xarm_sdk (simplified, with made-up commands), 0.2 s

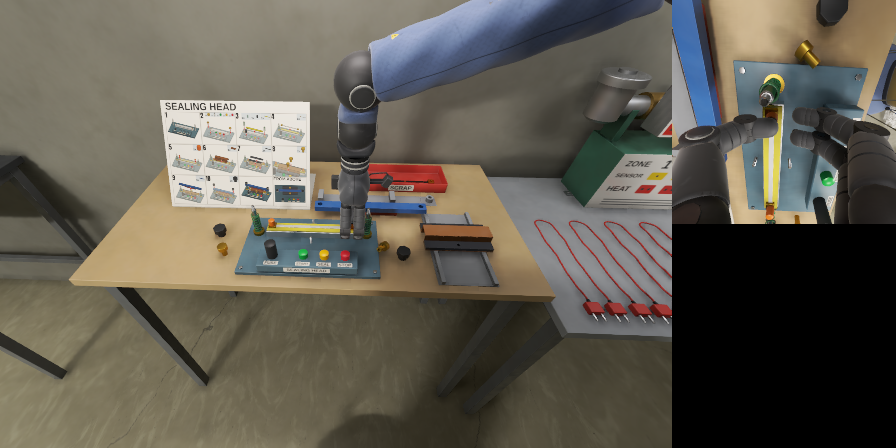R 663 -85 58, 1 0 -100, -99 12 -1, 14, tips 0 -18 155, 15 19 160, -15 19 160. Base. Head -4 43. Camera 137 -10 573, 72 -5 -69, -7 -100 0
arm.set_servo_cartesian([662.5, -85.3, 58.2, -179.6, 0.3, -96.8])
arm.set_gripper_position(80)
arm.move_thumb(0.0, -18.1, 155.2)
arm.move_index(15.2, 18.8, 159.8)
arm.move_middle(-15.2, 18.7, 159.8)
base.move(0.0, 0.0, 0.0)
head.move(-4.0, 43.4)

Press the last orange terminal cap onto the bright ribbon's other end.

arm.set_servo_cartesian([660.4, -85.1, 47.6, -180.3, 0.2, -96.7])
arm.set_gripper_position(94)
arm.move_thumb(0.0, -21.1, 160.7)
arm.move_index(15.2, 18.8, 159.7)
arm.move_middle(-15.2, 18.8, 159.8)
base.move(0.0, 0.1, 0.0)
